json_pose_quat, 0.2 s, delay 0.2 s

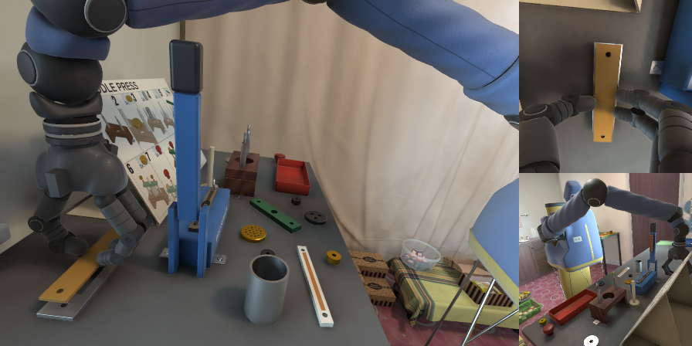R 822 206 30, -3 -1 -100, -97 -23 4, 26, tips 0 -26 159, 15 23 160, -15 23 160. Base. Camera 525 463 316, 21 -91 -36, -96 -26 12
{"arm": {"position": [0.822, 0.206, 0.030], "rotation": [0.016, 0.783, -0.622, -0.009], "gripper": 0.026, "thumb": [0.000, -0.026, 0.159], "index": [0.015, 0.023, 0.160], "middle": [-0.015, 0.023, 0.160]}, "base": [0.000, 0.000, 0.000]}

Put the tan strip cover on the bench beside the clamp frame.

{"arm": {"position": [0.822, 0.205, 0.020], "rotation": [0.016, 0.783, -0.622, -0.004], "gripper": 0.011, "thumb": [0.000, -0.018, 0.155], "index": [0.015, 0.016, 0.157], "middle": [-0.015, 0.017, 0.157]}}
